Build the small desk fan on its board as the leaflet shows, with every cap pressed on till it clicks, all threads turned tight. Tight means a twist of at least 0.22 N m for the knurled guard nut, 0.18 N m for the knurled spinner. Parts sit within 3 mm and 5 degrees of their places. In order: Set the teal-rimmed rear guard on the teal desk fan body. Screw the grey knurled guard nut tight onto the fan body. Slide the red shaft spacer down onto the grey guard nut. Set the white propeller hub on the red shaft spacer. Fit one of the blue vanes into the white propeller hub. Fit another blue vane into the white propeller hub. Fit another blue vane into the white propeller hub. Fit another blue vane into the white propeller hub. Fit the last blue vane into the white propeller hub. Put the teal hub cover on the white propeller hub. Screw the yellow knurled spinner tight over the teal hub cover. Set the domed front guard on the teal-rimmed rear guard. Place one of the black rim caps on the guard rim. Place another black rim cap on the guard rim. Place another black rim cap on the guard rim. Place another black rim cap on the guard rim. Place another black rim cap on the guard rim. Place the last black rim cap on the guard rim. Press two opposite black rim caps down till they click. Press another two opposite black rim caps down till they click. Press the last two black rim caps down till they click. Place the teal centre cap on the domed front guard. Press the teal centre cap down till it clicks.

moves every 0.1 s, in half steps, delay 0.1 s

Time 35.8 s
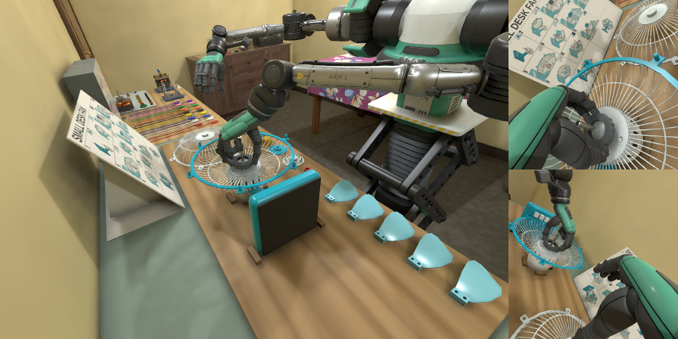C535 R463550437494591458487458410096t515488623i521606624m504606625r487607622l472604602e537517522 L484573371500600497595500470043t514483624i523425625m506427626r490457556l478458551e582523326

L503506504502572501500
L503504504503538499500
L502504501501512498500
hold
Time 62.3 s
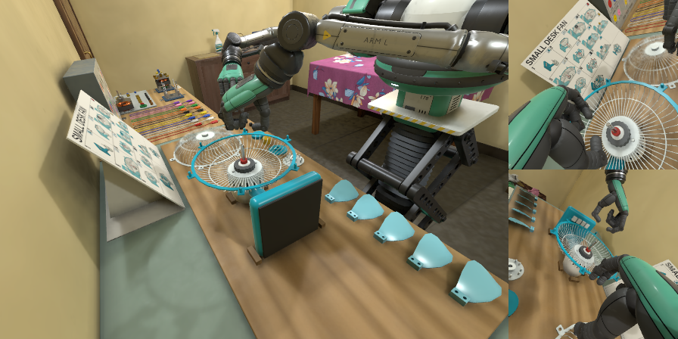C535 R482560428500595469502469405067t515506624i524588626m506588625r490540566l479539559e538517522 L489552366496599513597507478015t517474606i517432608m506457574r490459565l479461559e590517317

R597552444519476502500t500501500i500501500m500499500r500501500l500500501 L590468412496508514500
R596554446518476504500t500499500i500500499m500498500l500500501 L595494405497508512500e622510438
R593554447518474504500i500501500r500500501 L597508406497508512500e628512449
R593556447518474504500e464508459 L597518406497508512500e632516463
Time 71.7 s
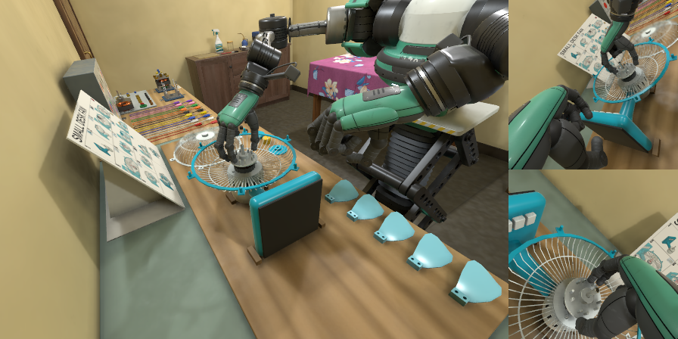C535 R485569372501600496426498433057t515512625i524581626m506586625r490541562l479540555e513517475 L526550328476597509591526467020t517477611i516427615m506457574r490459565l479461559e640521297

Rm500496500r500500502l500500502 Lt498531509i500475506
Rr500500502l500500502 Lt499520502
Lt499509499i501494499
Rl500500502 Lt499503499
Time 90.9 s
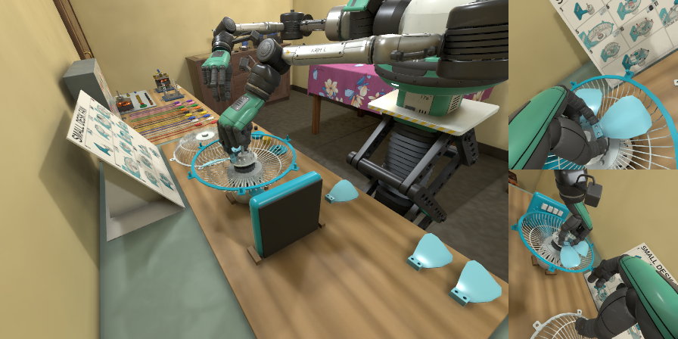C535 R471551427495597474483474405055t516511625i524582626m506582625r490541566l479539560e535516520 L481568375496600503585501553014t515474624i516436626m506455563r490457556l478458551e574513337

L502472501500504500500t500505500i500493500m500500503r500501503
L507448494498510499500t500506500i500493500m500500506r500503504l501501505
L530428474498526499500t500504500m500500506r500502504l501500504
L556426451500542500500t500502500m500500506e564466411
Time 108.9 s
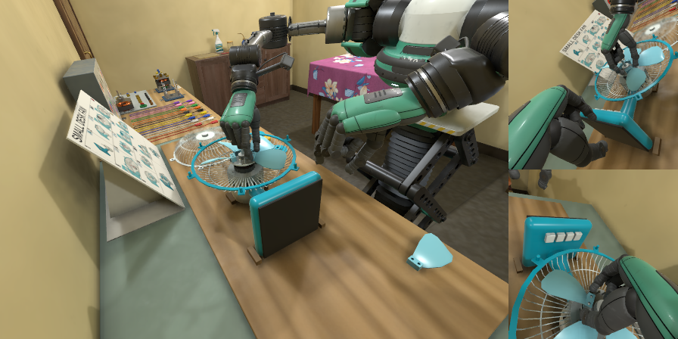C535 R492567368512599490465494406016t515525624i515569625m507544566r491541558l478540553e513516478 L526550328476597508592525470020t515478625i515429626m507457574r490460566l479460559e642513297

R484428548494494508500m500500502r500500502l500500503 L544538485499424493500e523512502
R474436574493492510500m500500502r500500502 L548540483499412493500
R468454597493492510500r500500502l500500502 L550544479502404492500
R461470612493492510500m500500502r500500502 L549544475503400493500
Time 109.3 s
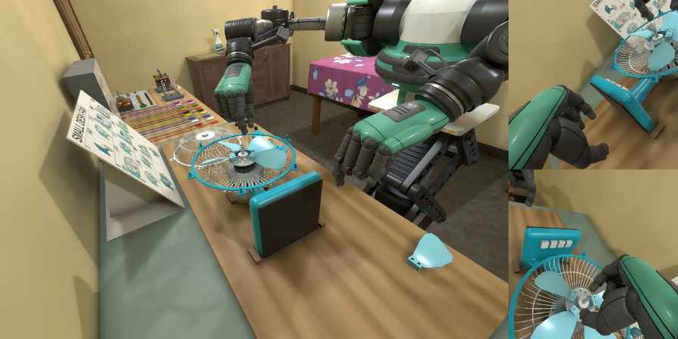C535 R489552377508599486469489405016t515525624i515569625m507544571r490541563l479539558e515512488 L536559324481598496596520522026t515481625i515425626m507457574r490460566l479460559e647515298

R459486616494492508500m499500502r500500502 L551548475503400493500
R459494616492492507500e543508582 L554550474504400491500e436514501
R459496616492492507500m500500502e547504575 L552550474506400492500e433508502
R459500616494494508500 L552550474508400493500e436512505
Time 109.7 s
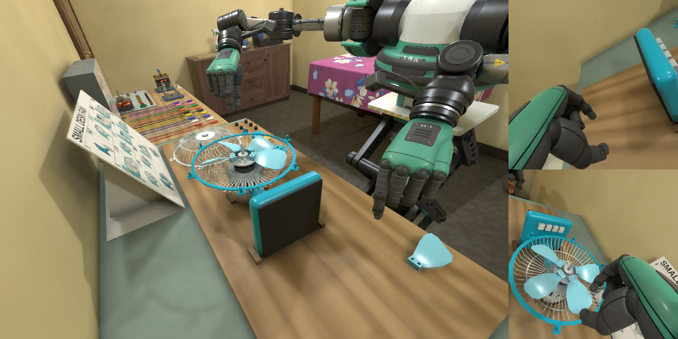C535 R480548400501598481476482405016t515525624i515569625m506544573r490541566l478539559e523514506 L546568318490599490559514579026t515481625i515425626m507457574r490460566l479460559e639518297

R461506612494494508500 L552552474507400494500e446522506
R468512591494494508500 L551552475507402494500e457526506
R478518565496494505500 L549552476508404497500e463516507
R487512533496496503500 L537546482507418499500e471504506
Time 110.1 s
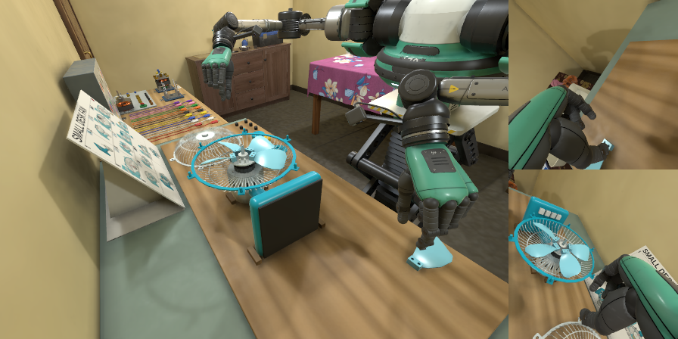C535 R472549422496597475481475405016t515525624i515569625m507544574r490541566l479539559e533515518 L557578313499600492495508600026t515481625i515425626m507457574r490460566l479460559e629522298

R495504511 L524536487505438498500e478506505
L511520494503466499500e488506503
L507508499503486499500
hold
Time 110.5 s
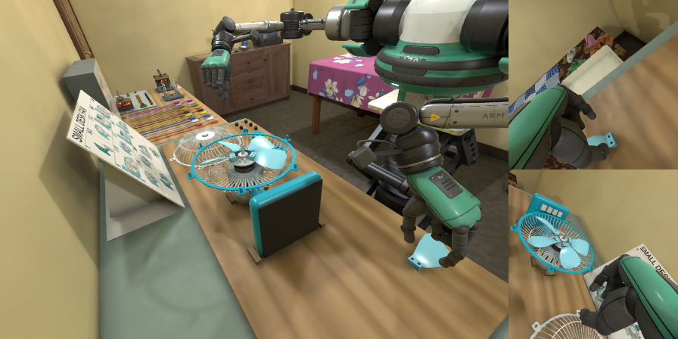C535 R471550427495596474483473405016t515525624i515569625m507544574r490541566l479539559e535515520 L563586310502600497452504587026t515481625i515425626m507457574r490460566l479460559e624523299

L500498500
L500502500t500497500i500504500
L497526505t500494500i500507500
L497554512t500494500i500507500
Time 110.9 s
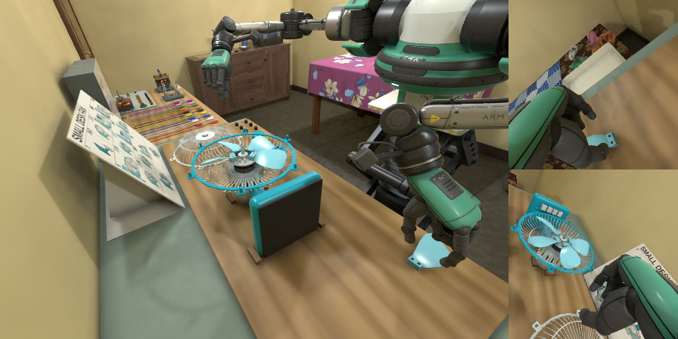C535 R471550427495596474483473405016t515525624i515569625m507544574r490541566l479539559e535515520 L563586310502600497450503587025t515481625i515426626m507457574r490460566l479460559e624523299

L497556512t500495500i500508500
R500500500 L500538504t500496500i500508500
L499518502t500496500i501508500
Lt500495500i501508500
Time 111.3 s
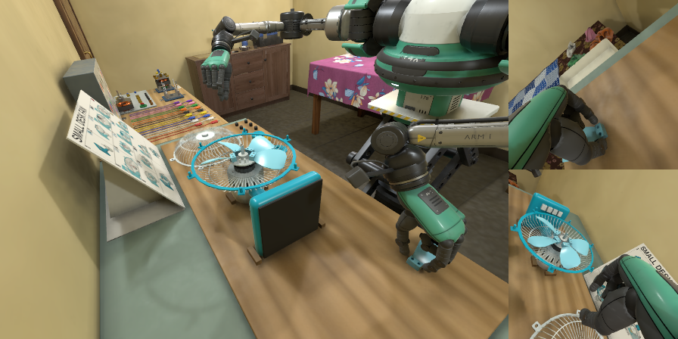C535 R471550426495596474483474405016t515525624i515569625m507544574r490541566l479539559e534515520 L562596312502600497450503587013t515474625i515436626m507457574r490460566l479460559e622527300

Lt500499500i501504499
Lt500495498i501508497m500500499r500500499
Lt501489497i502512495m500500497r500500497l500500498
Lt501485496i502514495
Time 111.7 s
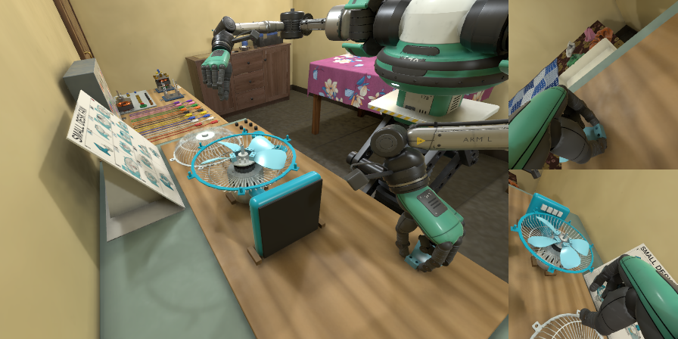C535 R471550426495596474483473405016t515525624i515569625m507544574r490541566l479539559e534515520 L562597312502600497450503587011t515473625i516440626m507457574r490460566l479460559e622528300

Li502512496m500500497r500500497l501500497
Li502512496m500500497r500500497
L503496499m500500497r500500497l501499498
L501474498498506499500t502486496i502513496m500500497r500500497l500500498
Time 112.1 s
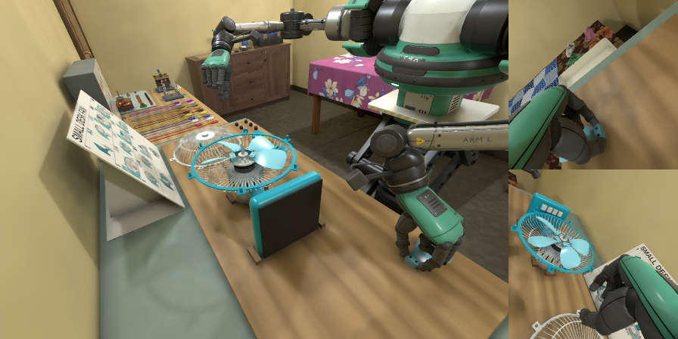C535 R471550426495596474483474405016t515525624i515569625m507544574r490541566l479539559e534515520 L562597312502600497451503587009t515473624i516441626m507456570r490460562l479460556e622528300

L500446500498514499500
L491414505500532500500m500500497r500500497l500500498e518458491
L483392512502550501500e522438490
L467384522502562501500i502514495m500500497r500499498l500499498e517430492
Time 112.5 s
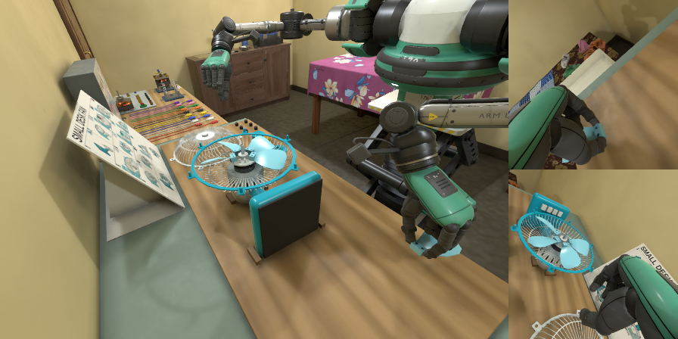C535 R471551426496596474483474405016t515525624i515569625m507544574r490541566l479539559e534516520 L561584312501600497465504594009t516472624i516440626m507456567r490460559l479460553e624523299

L452390533500568500500e500440500
L430410545500568500500t501487497m500499498r500499499l500499498e477454507
L415428555500568500500
L405448561500564500500m500499498r499499499l500499499
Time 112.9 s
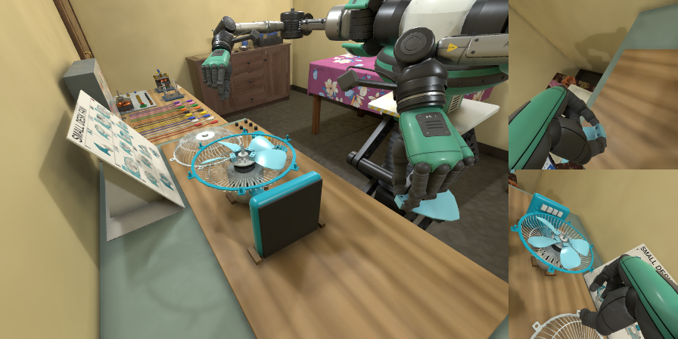C535 R471550426495596474483473405016t515525624i515569625m507544574r490541566l479539559e534515520 L550563320500600496512504599010t516472624i516441626m507455564r490459557l478459551e625511299

L401464566500560500500
L395474568502556501500
L394478570502554501500r500498499e434486529
L394480570502554501500e435496531
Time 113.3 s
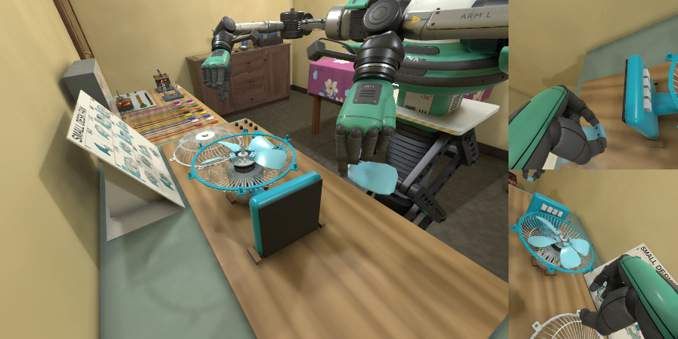C535 R471550426495596474483474405016t515525624i515569625m507544574r490541566l479539559e534515520 L532556332499600496548504588010t515472624i516441626m507455562r490459557l478458551e612507303

L395480568501556503500
L395480568501556503500
L395484568501556503500
L394494570502560501500e442508544
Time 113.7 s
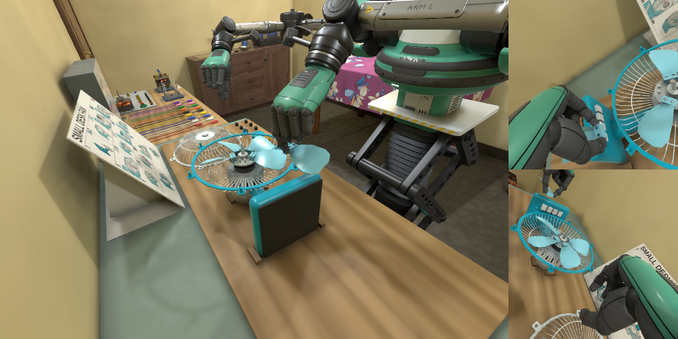C535 R471550426495596474483474405016t515525624i515569625m507544574r490541566l479539559e534516520 L508551348498600497581503559010t515472624i516441626m507455562r490457556l478458551e599506310

L395508568504564502500e446512545
L408534559504568502500
L430560545501566503500
L459564525501548503500
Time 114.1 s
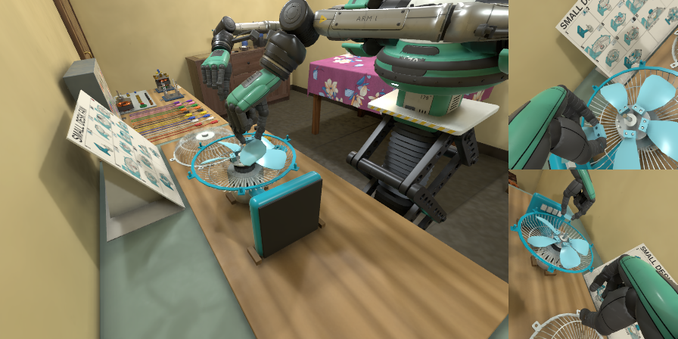C535 R471550427495596474483473405016t515525624i515569625m507544574r490541566l479539559e534515520 L488554361498600499599502516010t515472624i516441626m507455562r490457556l478458551e587509320

L483550508503526504500
L498528499504510502500
hold
hold
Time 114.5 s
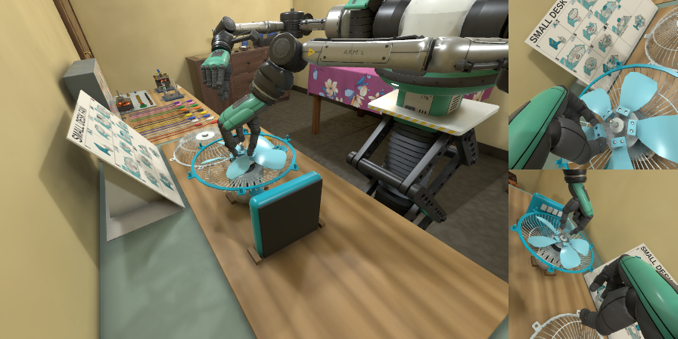C535 R471551426496596474483474405016t515525624i515569625m507544574r490541566l479539559e534515520 L484562363497600500600503499010t515472624i516441626m507455562r490457556l478458551e585516321

L500502500
hold
hold
L500500500496498500500
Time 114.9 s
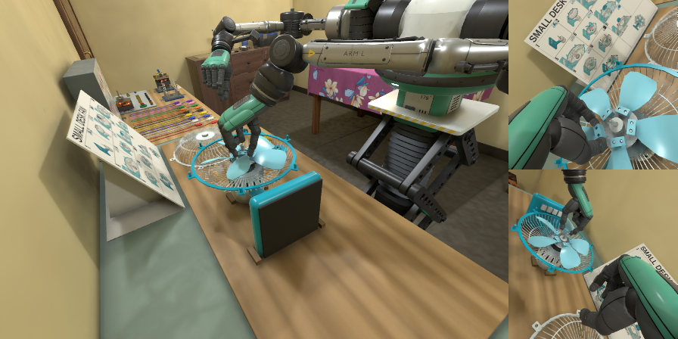C535 R471550427495596474483473405016t515525624i515569625m507544574r490541566l479539559e534515520 L484563363497600500600503499010t515472624i516441626m507455562r490457556l478458551e585516321

L499502502489496499500t503486497i502513496
L496502505483494499500
L495504506481494498500
L496504505483496499500
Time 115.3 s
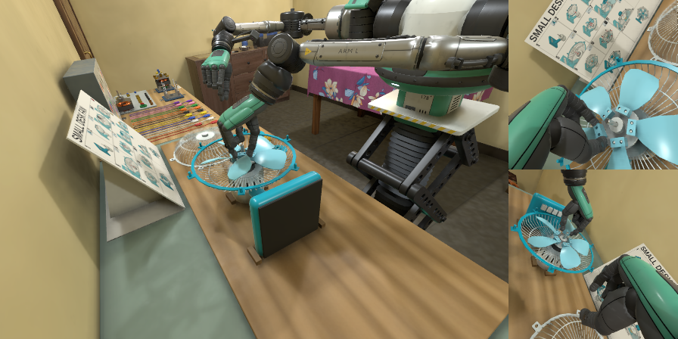C535 R471550426495596474483474405016t515525624i515569625m507544574r490541566l479539559e534515520 L484563363497600494600503501010t517472625i516440626m507455562r490457556l478458551e584515323

L499508502489498499500t500487496i502514495
L501510498
L502512501
L502512501e500498500
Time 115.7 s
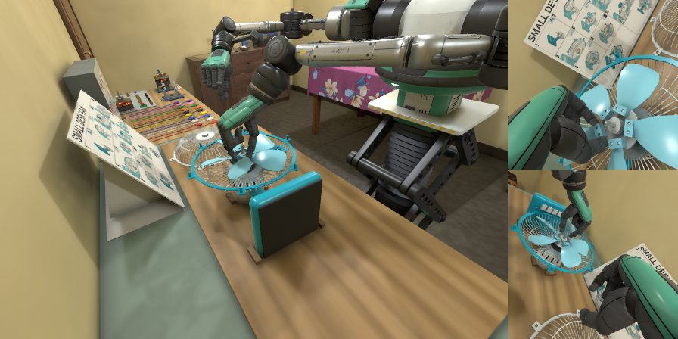C535 R471550426495596474483473405016t515525624i515569625m507544574r490541566l479539559e534515520 L484565364498599486600502503010t517472624i516441626m507455562r490457556l478458551e582514326

L500512500
L500508500
L500506500
hold
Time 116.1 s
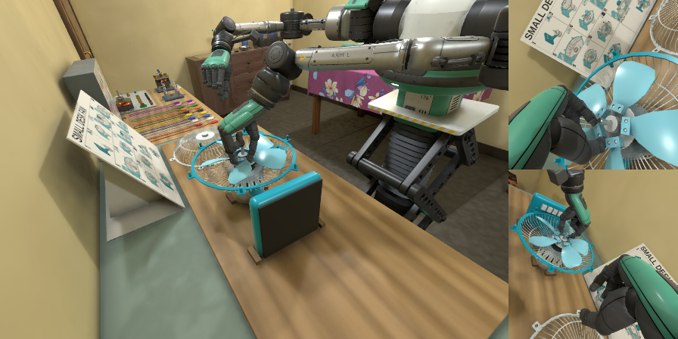C535 R471550427495596474483473405016t515525624i515569625m507544574r490541566l479539559e534515520 L484567364498599486600502503010t516472624i516441626m507455562r490457556l478458551e582514326

hold
hold
L499500502500506500500
L497498501500512500500
hold
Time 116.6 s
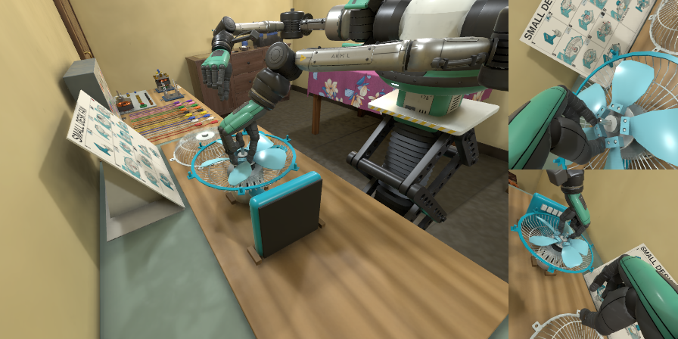C535 R471550427495596474483473405016t515525624i515569625m507544574r490541566l479539559e534515520 L484567364498599486600502501010t516472624i516441626m507455562r490457556l478458551e582514326

hold
hold
Lt501488497i502511496
Lt500494499i501505499
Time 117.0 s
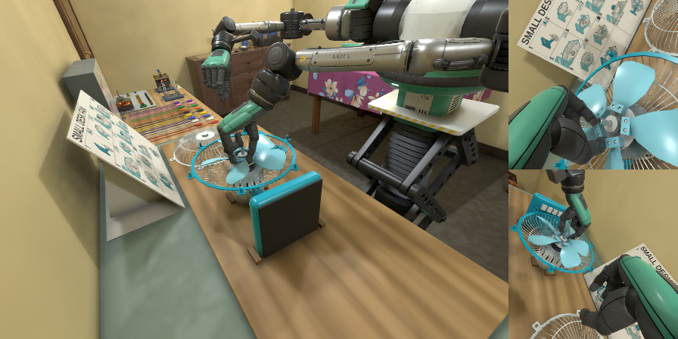C535 R471550427495596474483473405016t515525624i515569625m507544574r490541566l479539559e534515520 L483567364498599486600502498010t516472624i516441626m507455562r490457556l478458551e582515325

L500498500t500501500i500499500
Lt500501500
Lt500502500i499499500
Lt500502500i499498500
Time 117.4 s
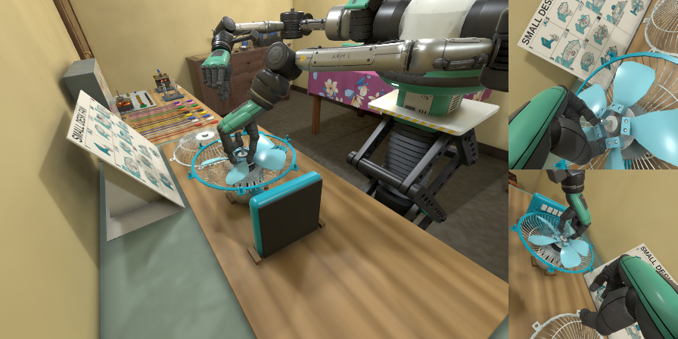C535 R471550426495596474483473405016t515525624i515569625m507544574r490541566l479539559e534515520 L483567364498599486600502498013t516474625i516439626m507455562r490457556l478458551e582515325

Lt500504500i499496500
Rt500499500i499501500 Lt500506500i500492500m500501505r500502504l500502504
Rt500495501i499507501 Lm500501504r500501503l500501503
Rt500483502i499519502 Lt500502500m500501508r500502506l501502506
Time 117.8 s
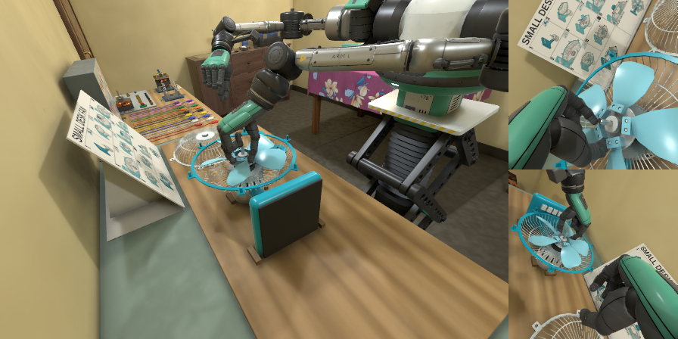C535 R471550426495596474483473405017t515525624i515569625m507544574r490541566l479539559e534515520 L483567364498599486600502498018t515478625i515435626m507455563r490457557l478459552e582515325

Rt500472500i500528500 Lt500501500i500497500m499500505r500501504l500500503
Rt501470498i501527497 Li500497499m499499504r500500504l500500503
Rt500479497i501517497 Lm500500502r500500502l500500502
Li499498500m500500502r500500502
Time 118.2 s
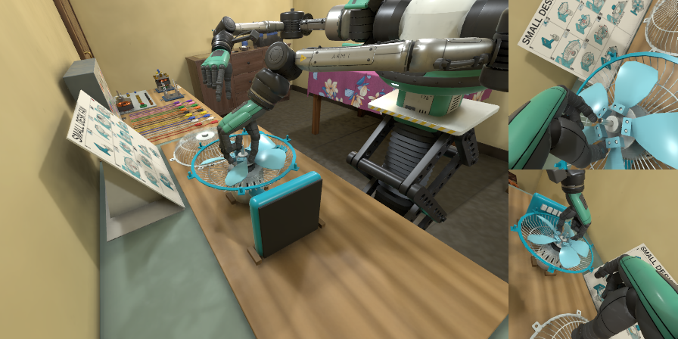C535 R471550426495596474483474405057t515498625i515598626m506544574r490541566l479539559e534515520 L483567364497599486600502498021t515479624i515431625m506456571r490459563l478460557e582515325

Rt500497499 Lm500500502r500500502
Lm500500502r500500502l501500501
R506504501502500501500t500503501i500497501 L502494501
R525522498504498500500t500508501i500492501 L505476498502502501500r500501501
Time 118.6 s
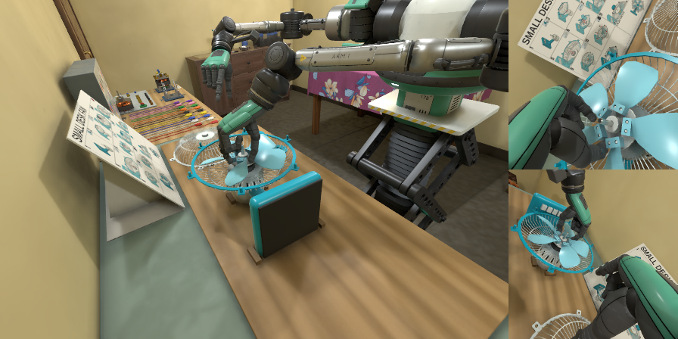C535 R471550426495596474483474405070t515488623i515603624m506544574r490541566l479539559e534515520 L483567364497599486600502498021t515479624i515430625m506456573r490459566l479460559e582515325

R548544496510494498500t500513501i500488501 L513456491503506504500m500500501l500501501
R571566494514492498500t500513499i500491500 L541450464506512507500t500499500i500501500
R590580491516490499500t500511494i500495498 L570452440508516511500t500498500e585488418
R600588489517488497500t500511488i500494490 L589460423510518511500t500496500e614494408
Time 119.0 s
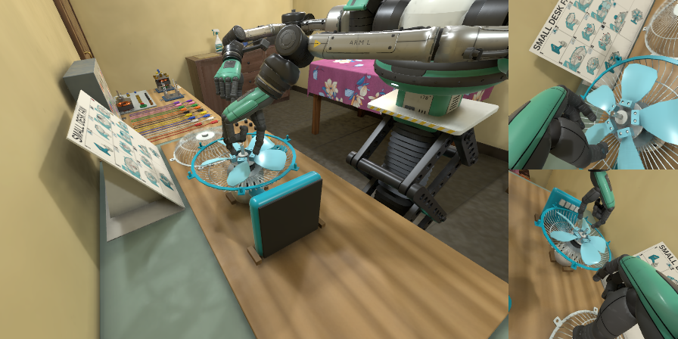C535 R481561426497598481486481403049t515503624i515590626m506544574r490541566l479539559e537516522 L488559360493599489600506492022t515479624i515429625m506456574r490460566l479461560e586513320

R600590489519488498500t501511484i501490483 L595464419510520511500e625502417
R596592492519488498500t501510488i501490484 L597470420510520511500e632510431
R589590493516488499500t500505493i501490491 L596472421510520511500e636508446
R570578493513490500500t500503498i500496497 L595474421513522510500
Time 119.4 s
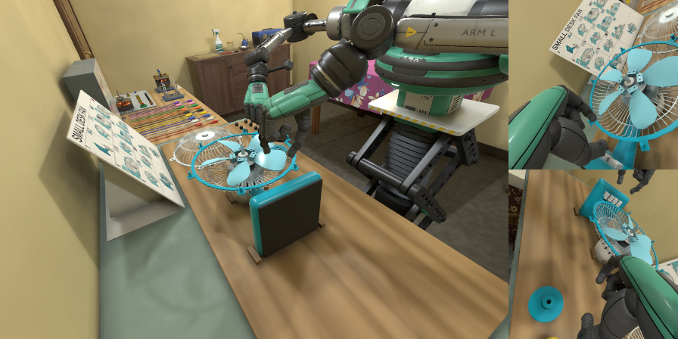C535 R502580424500600494495494400029t516517608i516578609m506544574r490541566l479539559e539518524 L507552344483599497596516479018t515476624i515430625m506456574r490460566l478461560e611513303

R548562496511492501500t500505499i500496499 L591482423513522510500
R523534498t500503500 L574494437512518508500
Rt500504499i500496499m500500498r500500498l500500498 L552504456510514507500
R500500500t501500500i500500501m499500500r500499500l500499500 L526506477
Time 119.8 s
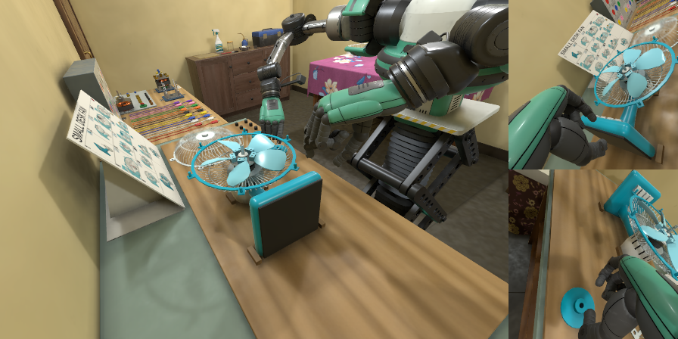C535 R511591424500600500499500400022t516521606i517573607m506544574r490541566l479539559e538520523 L524549330476597507591525468018t515476624i515430625m506456574r490460566l478461560e636515297

Rt501500500i500498500m500500499
Ri500500501m500500501r500500501
hold
hold
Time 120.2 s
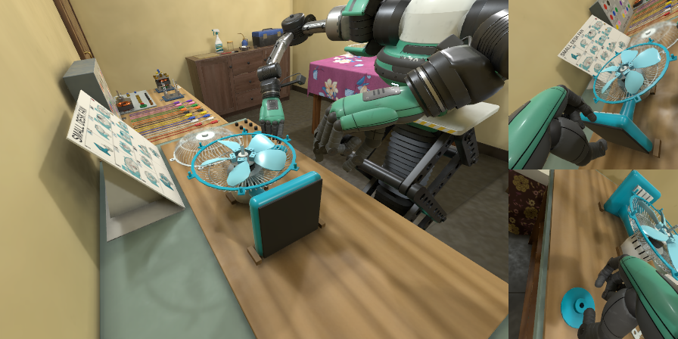C535 R511591424500600500499500400021t517522606i517571608m506544574r490540566l478538559e538520523 L526550328475597509590526466018t515476624i515430625m506456574r490460566l478461560e641516297

hold
hold
L500500500
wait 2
R497524505
R497546507501500498500 L502500501
R497554507
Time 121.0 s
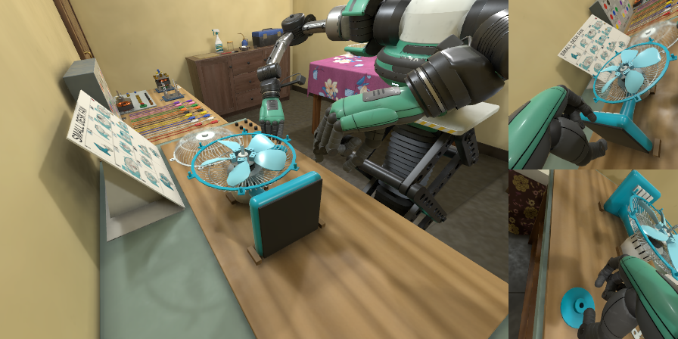C535 R510592424500600500499500400021t517522606i517571608m506544574r490540566l478538559e538520523 L526550328476597509590526466018t515476624i515430625m506456574r490460566l478461560e641516297

R498546504 L500500500
R499528502
hold
hold
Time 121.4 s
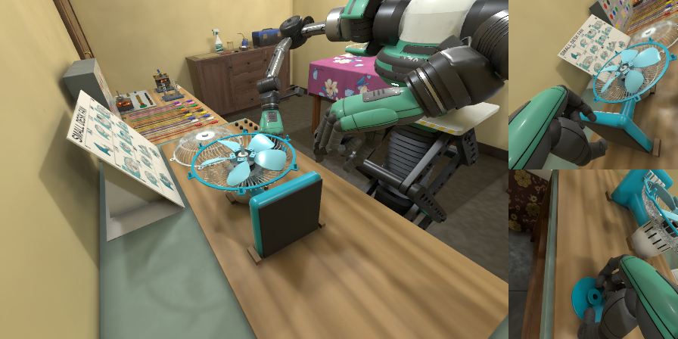C535 R510601425501600500499500400021t517522606i517571608m506544574r490540566l478538559e536522521 L526550328476597509591526466018t515476624i515430625m506456574r490460566l478461560e641516297

hold
R500500500t500503500i500498500
R500498500t500505500i500496500
Ri500495500
Rt500503500i500496500
